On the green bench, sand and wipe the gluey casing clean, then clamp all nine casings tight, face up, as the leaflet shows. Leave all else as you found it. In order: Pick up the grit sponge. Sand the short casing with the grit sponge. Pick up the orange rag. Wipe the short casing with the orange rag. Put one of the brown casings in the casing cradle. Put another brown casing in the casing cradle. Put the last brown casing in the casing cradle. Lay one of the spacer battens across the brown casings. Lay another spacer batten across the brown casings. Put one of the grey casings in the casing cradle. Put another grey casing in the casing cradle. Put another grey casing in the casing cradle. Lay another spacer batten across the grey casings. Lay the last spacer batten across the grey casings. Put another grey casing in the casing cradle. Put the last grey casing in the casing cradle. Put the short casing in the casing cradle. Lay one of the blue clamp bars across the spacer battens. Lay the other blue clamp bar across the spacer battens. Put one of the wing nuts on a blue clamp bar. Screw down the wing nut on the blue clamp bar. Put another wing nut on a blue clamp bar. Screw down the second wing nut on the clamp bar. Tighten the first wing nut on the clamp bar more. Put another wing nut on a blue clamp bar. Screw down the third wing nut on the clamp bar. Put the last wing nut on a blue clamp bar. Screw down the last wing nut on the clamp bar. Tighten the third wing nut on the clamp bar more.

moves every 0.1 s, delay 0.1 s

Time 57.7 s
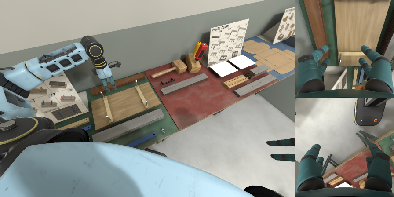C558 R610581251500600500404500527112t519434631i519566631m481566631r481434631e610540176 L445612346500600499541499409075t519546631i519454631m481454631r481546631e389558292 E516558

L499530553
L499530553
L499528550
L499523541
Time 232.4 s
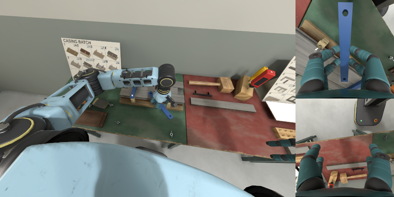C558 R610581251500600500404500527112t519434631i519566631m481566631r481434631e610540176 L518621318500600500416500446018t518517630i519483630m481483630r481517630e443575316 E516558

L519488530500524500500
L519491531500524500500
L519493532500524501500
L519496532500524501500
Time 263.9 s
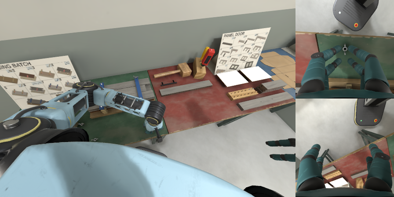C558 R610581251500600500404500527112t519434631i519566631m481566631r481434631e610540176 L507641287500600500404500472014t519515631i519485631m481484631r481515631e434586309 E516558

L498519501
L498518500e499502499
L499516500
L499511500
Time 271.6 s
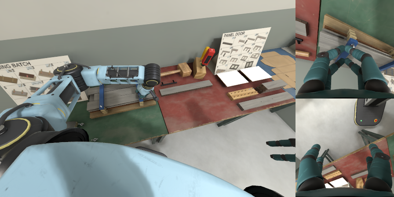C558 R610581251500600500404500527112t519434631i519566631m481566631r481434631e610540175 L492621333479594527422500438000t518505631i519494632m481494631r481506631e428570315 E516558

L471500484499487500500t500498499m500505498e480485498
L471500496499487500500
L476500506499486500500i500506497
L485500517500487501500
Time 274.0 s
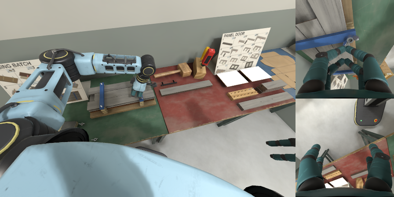C558 R610581251500600500404500527112t519434631i519566631m481566631r481434631e610540176 L482621335466594498503499400000t518508630i519496629m481493630r481506630e427557318 E516558

L522499494501487500500i500491502m500498501
L520500481501487500500i500495501m500497500r500503500
L517501472501487500500t501496498i500508496m500506496r500494496
L513501467501487499500t502492497i500518492m500515492r500485492e502503500
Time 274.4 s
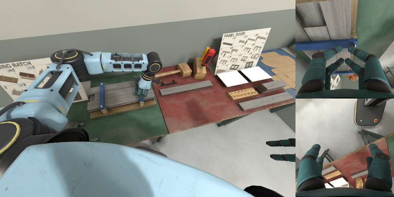C558 R610581251500600500404500527112t519434631i519566631m481566631r481434631e611540176 L488621335465594493518499402010t516513629i519486631m481491631r481508631e434559319 E516558

L508500466500487499500t503494497i500522488m500520488r500480488
L501499470500488499500t503501500i500518490m500517490r500483490
L492499476499488499500i500521490
L480500488499488500500t501503503i500526488m500517491r500483491
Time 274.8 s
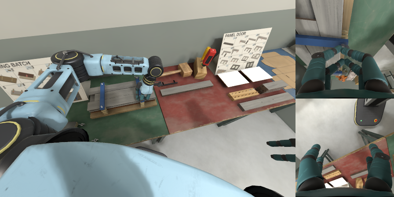C558 R611581250500600500404500527112t519434631i519566631m481566631r481434631e611540174 L490621325468594489534501406000t518498623i519485631m481494629r481505628e433559318 E516558

L474501500498488500500
L474501513498487500500i500521490m500516492r500484492
L479503524499487500500t500498500i500517491m500518491r500483491
L488504531499486501500t500493498r500482491
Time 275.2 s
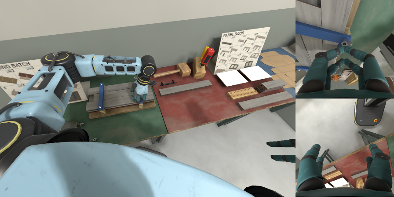C558 R610581251500600501404499527112t519434631i519566631m481566631r481434631e609540176 L483620325471594484547500412000t519507627i519498628m481494629r481505629e425559318 E516558

L497504532500486501500t500487495i500507495
L505505521500488501500t500485495i500502500m500517492r500483492
L508503509t500488495r500484491
L506499500t500488494i500506497m500518490r500483490
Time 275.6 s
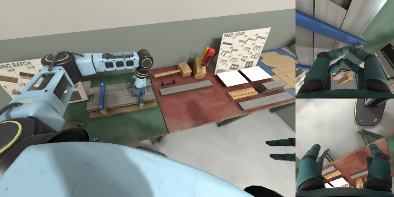C558 R610581251500600500404500527112t519434631i519566631m481566631r481434631e611540176 L483622334473594478560499420000t519511630i519503624m481494630r481505629e427560317 E516558

Lt500487494i500508496m500519489r500481489
hold
hold
Lt500488495i500507497m500517490r500483490
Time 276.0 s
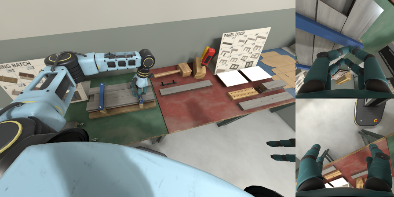C558 R610581251500600500404500527112t519434631i519566631m481566631r481434631e610540176 L484621334473594478562500422000t519511630i519502625m481494630r481505630e428560318 E516558

Lt500495498i500498502m500508496r500492496
Lt500501500i500491504m500500499r500500499
Li500491504
L499494499502500498500t500501500i500490504m500498500r500502500
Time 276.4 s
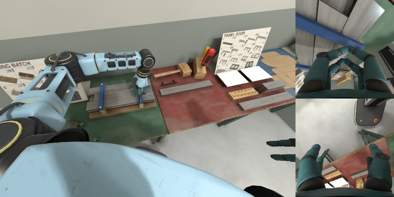C558 R610581251500600500404500527112t519434631i519566631m481566631r481434631e610540175 L484622334473594478562500422000t519512630i519500626m481494630r481506630e428560318 E516558

L498489499504500495500t500500501i500492503m500495501r500506501
L499485498505501493500t499500500i500499500m500501499r500500499
L499485498505502492500t500499501i500497502m500497501r500504501
L502489496504506492500t500498499i500503499m500504499r500496499
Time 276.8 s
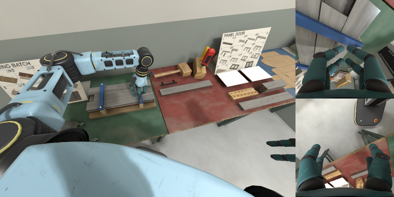C558 R610581251500600500404500527112t519434631i519566631m481566631r481434631e610540175 L484619334477596482562500421005t519512631i519491630m481490630r481509630e425559317 E516558

L504494495504510492500t500492497i500511495m500512495r500488495
L506498494504514491500t500499500i500499501m500498501r500501501
L508499492504517490500t500497499i500503499m500503498r500497498
L508499491504519490500t500502502i500495503m500496502r500504502
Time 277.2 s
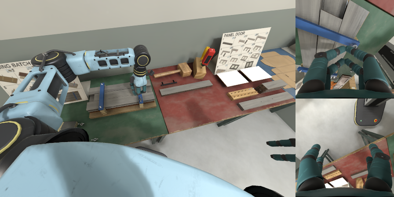C558 R610581251500600500404500527112t519434631i519566631m481566631r481434631e610540176 L485616333485598489553498415000t519508630i519495628m481494629r481506629e420558316 E516558

L509500491504520490500t500498501i500500502m500501501r500499501
L509501491504520491500t500497501i500501502m500501502r500499502
L509502492504520493500t500495500i500503501m500503501r500497501
L509503491503521495500t500499500i500501500m500501500r500499500
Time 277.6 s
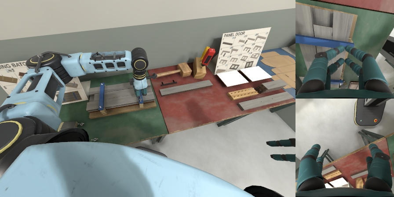C558 R610581251500600500404500527112t519434631i519566631m481566631r481434631e610540176 L489616330495600496532498405000t519508631i519492631m481492631r481508631e417558315 E516558

L509503492502521497500t500494497i500509496m500509496r500491496
L508503493501518498500t500496498i500507497m500506497r500494497
L506503494500513499500t500495498i500508497m500507497r500493497
L503502496500508499500t500496499i500506498m500505498r500495498e501498501
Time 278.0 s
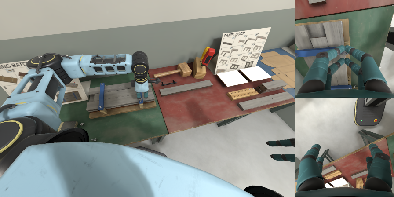C558 R610581251500600500404500527112t519434631i519566631m481566631r481434631e610540176 L493617328499600500508500400000t519506631i519494631m481494631r481506631e418559315 E516558

hold
Lt500497499
hold
Li500505497r500496498
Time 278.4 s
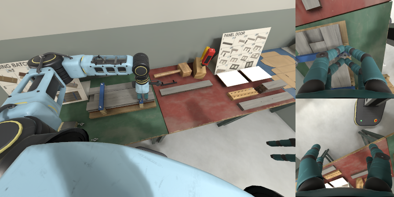C558 R610581251500600500404500527112t519434631i519566631m481566631r481434631e610540176 L494618327500600500501500400000t519506631i519493632m481494631r481506631e418559315 E516558

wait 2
L494501499m500504498
L488502499i500505498
L486506498t500498498
L489510498
